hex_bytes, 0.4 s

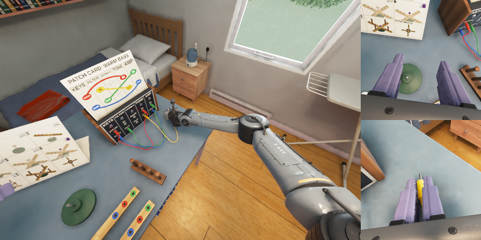R -81 670 571, -29 56 78, 94 0 35, 11. L -433 333 28, -24 77 60, 93 0 38, 50. Base. Camera 688, 0 81 59, 100 0 0

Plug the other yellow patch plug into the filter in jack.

8697EB79B800800800FFF800800800800800800776800800800
